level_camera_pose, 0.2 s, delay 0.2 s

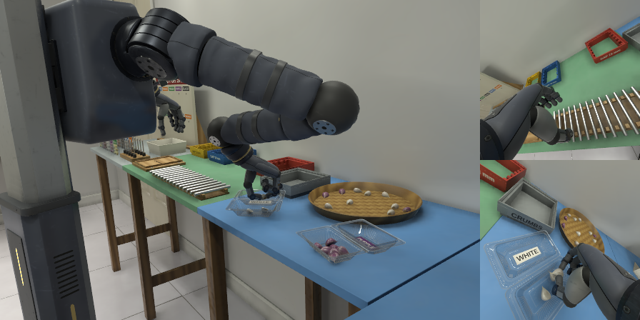R 47 319 929, 1 100 0, 96 -1 29, 4, tips 17 33 106, 18 59 107, 7 44 68, -10 41 60, -21 40 54. L -245 167 1283, 0 100 0, -65 0 -76, 60, tips 15 -10 124, 21 -84 125, 4 -84 125, -12 -85 122, -27 -87 109. Camera 352, -1 22 98, 100 5 0
R512580482501600500596499529004t500500500i500500500m500500500r500500500l500500500 L439542571500600500435500424060t500500500i500500500m500500500r500500500l500500500

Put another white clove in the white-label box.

R511584482500600500596500529001t500501499i501497498r500500499l501500501
